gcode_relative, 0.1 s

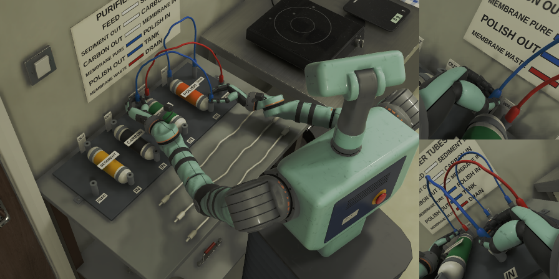R 566 -45 85, 26 96 -8, 97 -25 6, 9, tips 14 31 103, 18 53 105, 3 52 105. L 703 159 87, 84 -52 -17, -53 -84 -7, 9, tips 15 -30 104, 16 -51 105, 5 -51 105. Base. Camera -406 698 1411, 49 -37 -78, -58 -81 2

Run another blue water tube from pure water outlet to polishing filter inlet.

T1 G91 G1 X0.3 Y-0.1 Z0.7 A0.0 B0.0 C0.0 S0.0
T1 M100 (thumb) -0.1 -5.4 3.0
T1 M100 (index) 0.1 3.7 1.6
T1 M100 (middle) -0.4 2.3 0.4
T2 G91 G1 X-0.2 Y0.4 Z0.7 A0.0 B0.0 C0.0 S0.0
T2 M100 (thumb) -1.2 5.1 2.8
T2 M100 (index) -0.2 -3.4 1.1
T2 M100 (middle) -0.3 -2.4 1.4
